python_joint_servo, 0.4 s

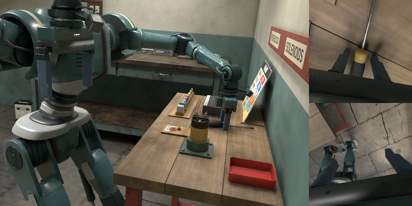R joints -5 110 32 131 -57 96 -131, 284 -305 269, 0 0 -100, 0 -100 0, 110. L joints 82 59 -97 90 -94 77 -123, 482 350 14, -1 0 -100, 43 -90 -1, 50. Torso joints 405. Base. Camera 705 -766 428, -41 86 -30, 89 45 6
right.servo_j([-0.082, 1.915, 0.565, 2.278, -1.001, 1.681, -2.286])
right.gripper.move(0.110)
left.servo_j([1.434, 1.031, -1.691, 1.568, -1.642, 1.341, -2.152])
left.gripper.move(0.050)
torso.move(0.405)
base.move(0.000, 0.000, 0.000)

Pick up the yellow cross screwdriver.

right.servo_j([-0.086, 1.919, 0.565, 2.276, -1.001, 1.678, -2.288])
left.servo_j([1.426, 1.027, -1.692, 1.561, -1.645, 1.333, -2.154])
